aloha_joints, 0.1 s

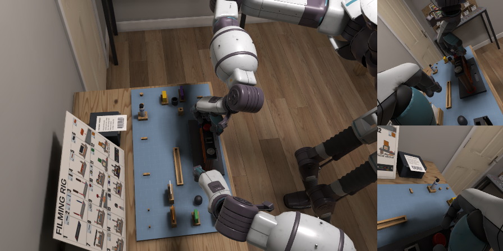R joints 125 23 -98 115 69 -112 140, 647 -5 143, 0 -1 -100, 63 -78 1, 19, tips 24 31 133, 26 86 136, 9 54 93. L joints 116 71 -86 103 125 -56 -52, 688 286 184, 6 -18 -98, -27 94 -19, 115, tips 21 11 152, 33 -123 156, 9 -124 155. Torso joints 405. Base. Camera 828 760 1167, -9 -60 -79, -99 13 1
[2.028, 1.231, -1.507, 1.802, 2.180, -0.982, -0.916, 0.96, 0.021, 0.011, 0.152, 0.033, -0.123, 0.156, 0.009, -0.124, 0.155, 2.186, 0.399, -1.719, 2.007, 1.199, -1.949, 2.436, 0.16, 0.024, 0.031, 0.133, 0.026, 0.086, 0.136, 0.009, 0.054, 0.093, 0.405, 0.000, 0.000, 0.000]

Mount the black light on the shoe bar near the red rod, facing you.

[2.063, 1.283, -1.566, 1.926, 1.964, -0.826, -0.581, 0.83, 0.021, 0.001, 0.153, 0.033, -0.117, 0.155, 0.009, -0.114, 0.155, 2.288, 0.453, -1.762, 2.065, 1.208, -1.864, 2.332, 0.16, 0.024, 0.030, 0.133, 0.026, 0.086, 0.136, 0.009, 0.054, 0.092, 0.402, 0.000, 0.000, 0.000]
